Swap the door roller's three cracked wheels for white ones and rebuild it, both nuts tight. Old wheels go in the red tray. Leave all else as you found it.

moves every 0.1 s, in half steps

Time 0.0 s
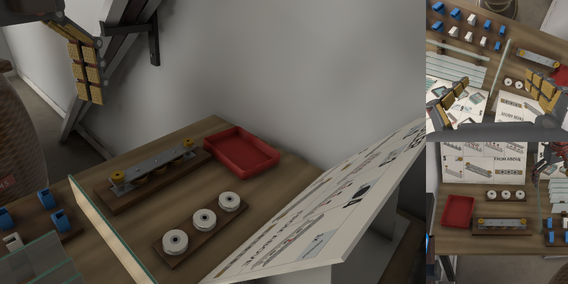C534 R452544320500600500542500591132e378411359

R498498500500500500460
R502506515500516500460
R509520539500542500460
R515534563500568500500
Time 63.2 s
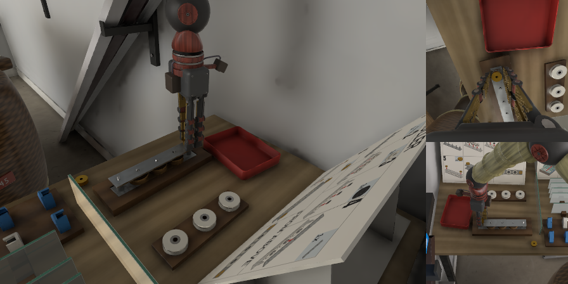C534 R490588385500600500547500412033e421439380

R496498501500568500500
R498498500
R498496500500504500500
R498496500500500500481
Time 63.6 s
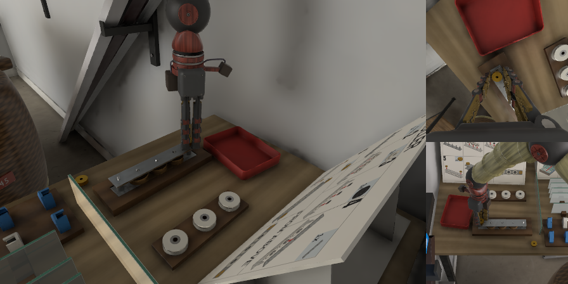C534 R490589385500600500528500404033e421439380

hold
hold
hold
hold
hold
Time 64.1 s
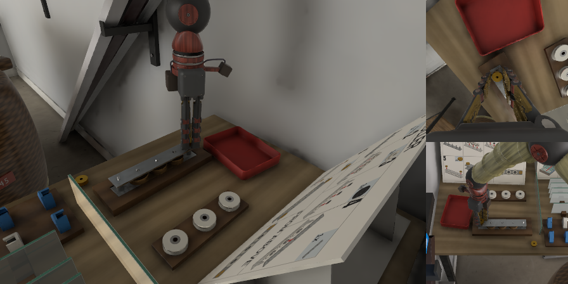C534 R490589385500600500528500404026e421439380

hold
hold
hold
hold
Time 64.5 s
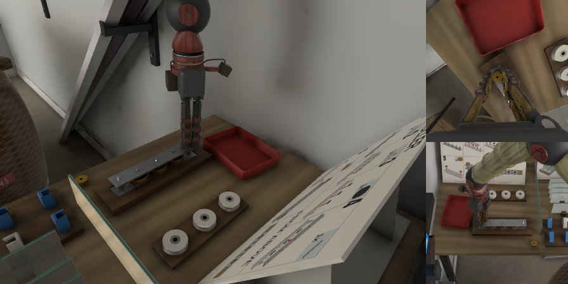C534 R490589385500600500529500404024e421439380

R496496499500492500500
R496496499500454500500
R496496499500412500500
R498496500500390500500
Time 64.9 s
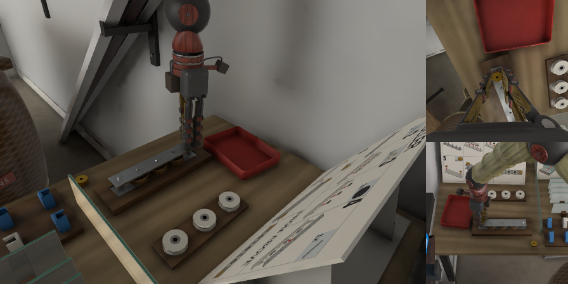C534 R490589385500600500558500418024e421439380

R499496498500386500500
R499496498502386500500
R498496500502386500500
R498496500500386500500
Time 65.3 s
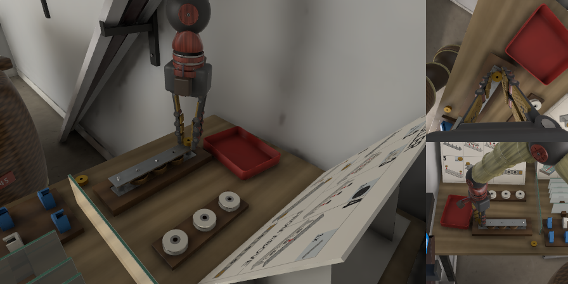C534 R490589385500600500599500488024e422439380

R498496500500386498500
R498496500500386500500
R498496500502386500500
R500496500502388500500
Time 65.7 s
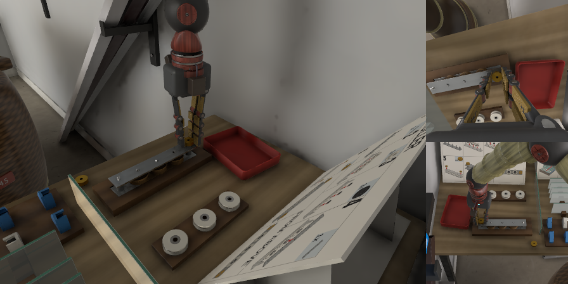C534 R489589385500600500582500557024e421439380

R500496500500388500500
R500496500500386500500
R500496500500386500500
R500496502500386500500
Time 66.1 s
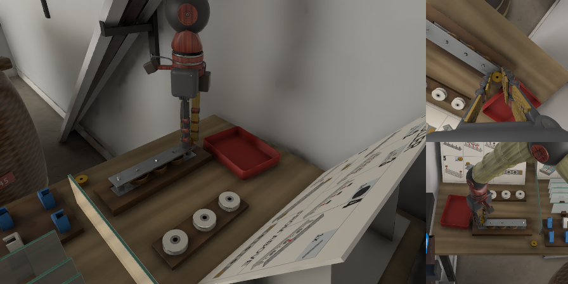C534 R489589385500600500503500600024e421439380

R500496502500386500500
R500496502502386500500
R500496502502386500500
R498496501502386500500
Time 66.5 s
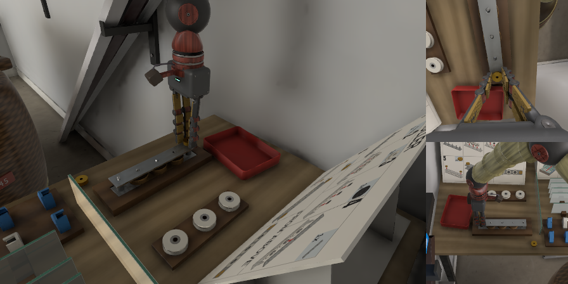C534 R490589385500600500428500570024e421439380

R498496501502386500500
R498496501502386500500
R498496501502386500500
R498496501502386500500
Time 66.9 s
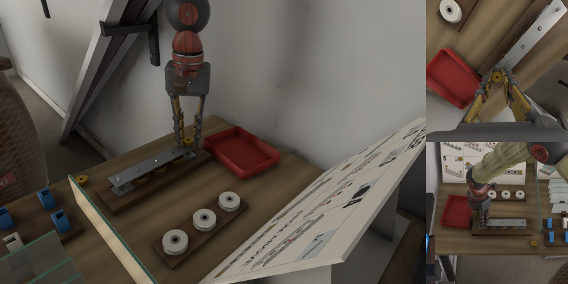C534 R490589385500600500400500494024e421439380

R498496501502386500500
R496496501500386500500
R496496501500386500500
R496496501500386500500
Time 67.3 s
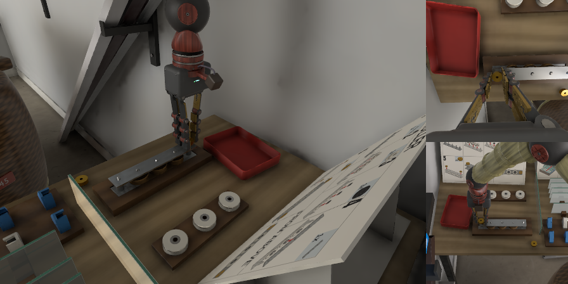C534 R490589385500600500438500422024e421439380

R496496501502394500500
R496496499500434500500
R496496499500474500500
hold
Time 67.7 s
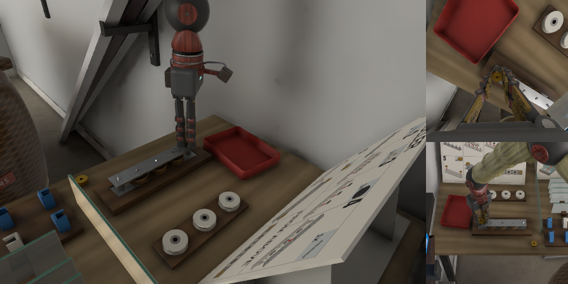C534 R490588385501600500484500401024e421439380

hold
R496496499500502500510
R496496499500500500509
hold
hold
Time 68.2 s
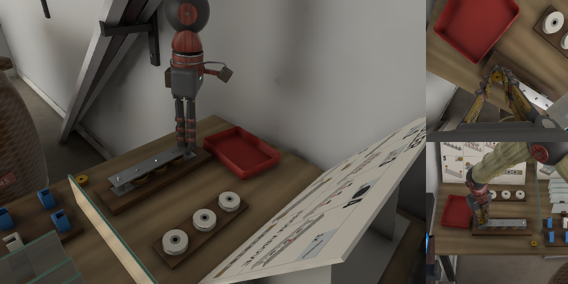C534 R490589385500600500484500401024e421439380

hold
hold
R498496500500508500500
R500496500500548500500
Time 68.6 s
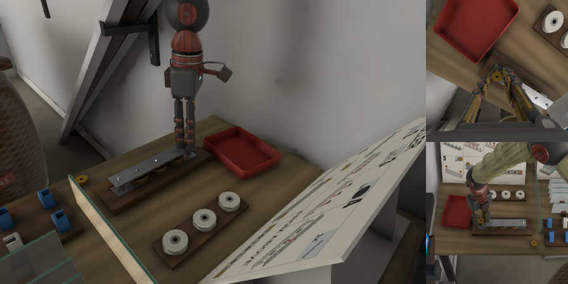C534 R490588385500600500482500402033e421439380

R498496500500588500500
R498496500500610500500
R498496500500614500500
R498496500500614500500
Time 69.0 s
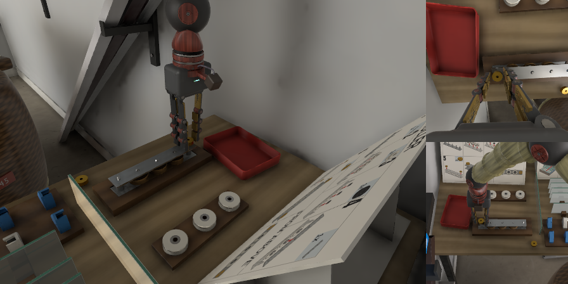C534 R490588385500600500428500430033e421439380

R498496500500614500500
R499496498500614500500
R499496498498612500500
R496496499498612500500
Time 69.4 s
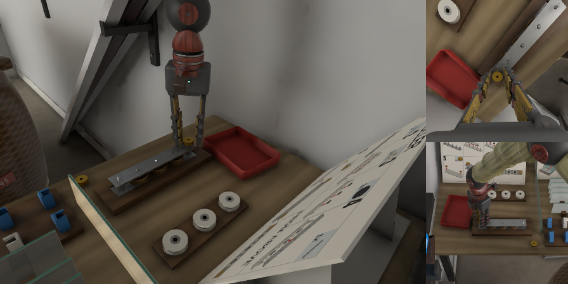C534 R490588385500600500401500516033e421439380

R496496501500614500500
R496496499500614500500
R499498498500614500500
R498498500500614500500
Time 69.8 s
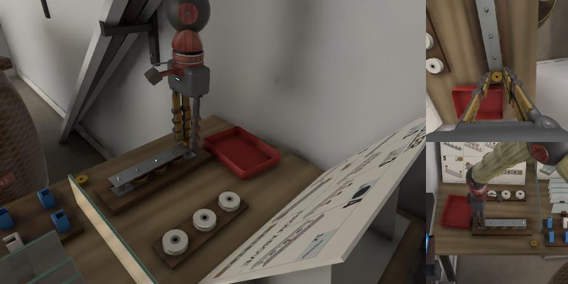C534 R490588385500600500446500584033e421439380

R498496500500614500500
R498496500500614500500
R498496500500614500500
R496496499500614500500
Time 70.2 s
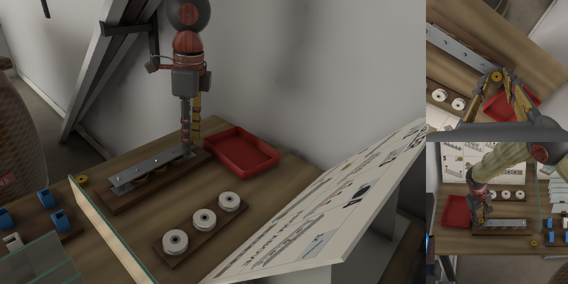C534 R490588385500600500526500597033e421439380

R496496499498614500500
R496496499498612500500
R498496500500612500500
R498496500500614500500
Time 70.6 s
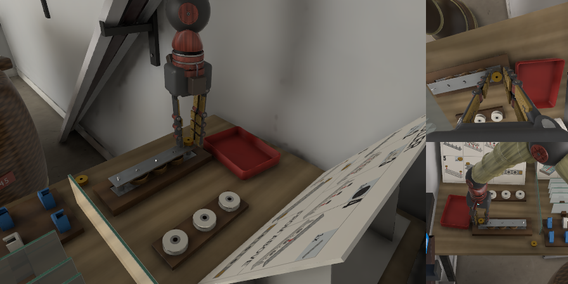C534 R490588385500600500589500546033e421439380

R498496500500614500500
R498496500500614498500
R498496500499614498500
R496496499500614500500
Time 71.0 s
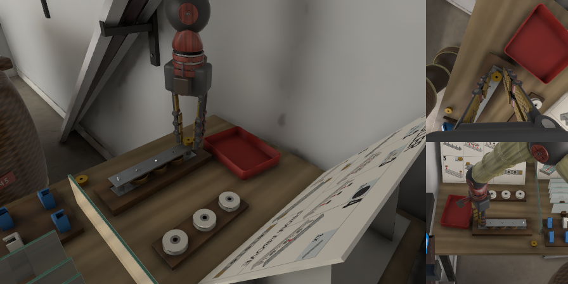C534 R490588385500600500597500475033e421439380

R496496499500614500500
R499496498500614500500
R498498500500606500500
R498498500500566500500
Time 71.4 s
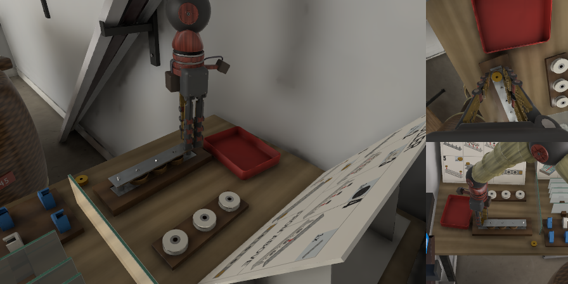C534 R490588385500600500547500412033e421439380

R496496499500524500500
hold
R498496500500500500481
hold
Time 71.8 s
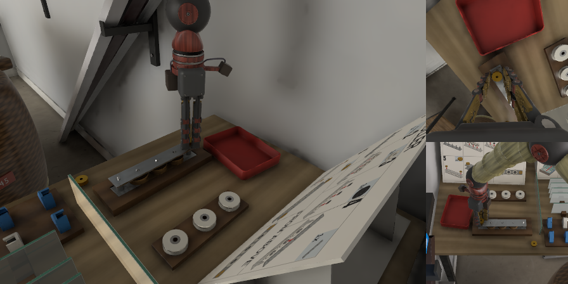C534 R490588385500600500529501404033e421439380

hold
hold
R496496499
hold
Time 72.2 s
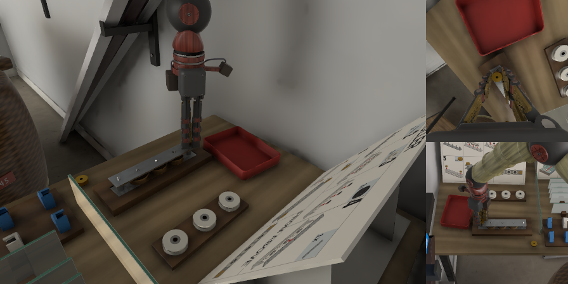C534 R490588385499600500529501404026e421439380

hold
hold
hold
hold
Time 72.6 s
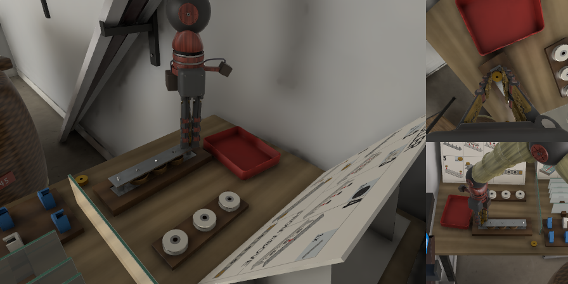C534 R490588385499600500529501404024e421439380

R498496500500492498500
R498496500500454498500
R498496500500412500500
R498496500500390500500
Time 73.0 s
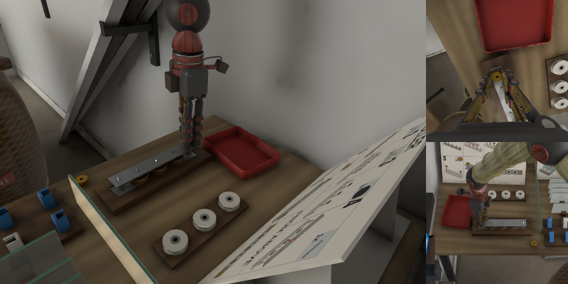C534 R490588385500600500558500418024e421439380

R498496500500386498500
R498496500500386498500
R500496500500388500500
R500496500500388500500
